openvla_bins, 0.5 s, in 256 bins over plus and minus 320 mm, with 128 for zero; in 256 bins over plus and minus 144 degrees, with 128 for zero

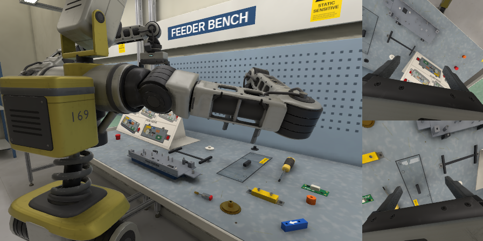R 214 47 747, -22 93 30, -69 -37 62, 110. L -116 -169 874, 0 98 20, -93 -7 36, 110. Base. Camera 343, 0 -98 -20

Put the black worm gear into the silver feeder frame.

121 137 155 126 128 128 255 128 128 128 128 128 128 255 128 128 128
